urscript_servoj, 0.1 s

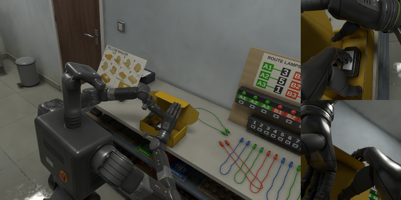R joints 37 26 -53 97 -92 -46 117, 598 -73 1020, 98 18 -2, 2 0 100, 96, tips 15 -12 123, 21 106 124, 4 106 125, -12 106 122, -28 104 102. L joints 78 21 -69 84 70 -73 6, 542 10 918, -7 10 -99, -61 78 12, 71, tips 15 -4 124, 21 -90 125, 4 -91 125, -13 -90 122, -28 -92 108. Torso joints 262. Base. Camera -350 -652 1805, 66 52 -54, 66 -75 7
servoj([0.6530, 0.4452, -0.9282, 1.6947, -1.5973, -0.8071, 2.0442]) # right
rq_move(0) # right
set_thumb([0.015, -0.012, 0.123]) # right
set_index([0.021, 0.106, 0.124]) # right
set_middle([0.004, 0.106, 0.125]) # right
set_ring([-0.012, 0.106, 0.122]) # right
set_little([-0.028, 0.104, 0.102]) # right
servoj([1.3585, 0.3676, -1.1981, 1.4666, 1.2176, -1.2802, 0.1068]) # left
rq_move(66) # left
set_thumb([0.015, -0.004, 0.124]) # left
set_index([0.021, -0.090, 0.125]) # left
set_middle([0.004, -0.091, 0.125]) # left
set_ring([-0.013, -0.090, 0.122]) # left
set_little([-0.028, -0.092, 0.108]) # left
set_torso([0.262])
set_base([0.000, 0.000, 0.0000])

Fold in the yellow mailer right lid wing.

servoj([0.5928, 0.4672, -0.8725, 1.8241, -1.3025, -0.7339, 1.7522]) # right
set_index([0.020, 0.102, 0.125]) # right
set_middle([0.004, 0.104, 0.126]) # right
set_ring([-0.012, 0.104, 0.122]) # right
servoj([1.3570, 0.3607, -1.2066, 1.4526, 1.2193, -1.2907, 0.1056]) # left
rq_move(64) # left
set_index([0.020, -0.090, 0.125]) # left
set_middle([0.004, -0.092, 0.126]) # left
set_ring([-0.013, -0.089, 0.122]) # left
set_base([0.000, 0.000, 0.0002])
